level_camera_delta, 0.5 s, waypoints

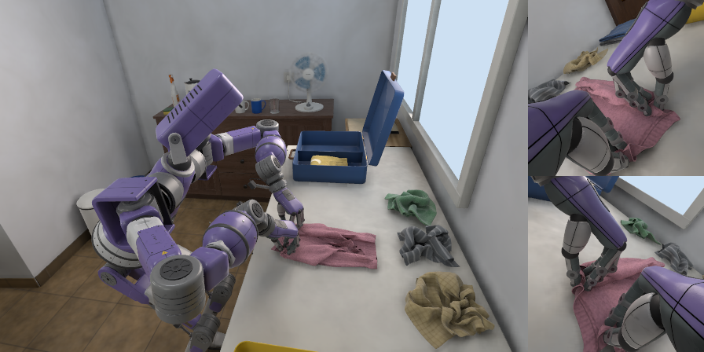R 15 671 730, 1 99 14, 94 -6 33, 4, tips 15 35 125, 21 51 126, 4 57 124, -13 51 122. L 35 671 810, -4 99 -13, -72 6 70, 4, tips 15 -35 125, 22 -52 126, 4 -56 125, -13 -51 122. Base. Camera 690, -4 49 87, 100 7 0

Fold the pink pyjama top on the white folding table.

R500504499499500501496t503534484i497479490m500493498r500497500 L500504502501501501496t504462481i497524488m500510495r500504500 B500499500
